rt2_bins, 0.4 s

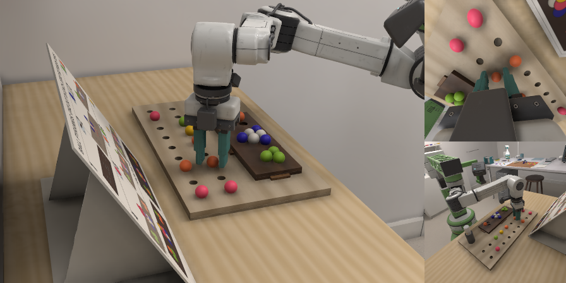R 854 190 38, 0 0 -100, 93 -37 0, 35. Camera 954 1120 532, -10 -89 -44, -99 10 1

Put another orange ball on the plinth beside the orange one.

0 128 128 124 128 128 129 201
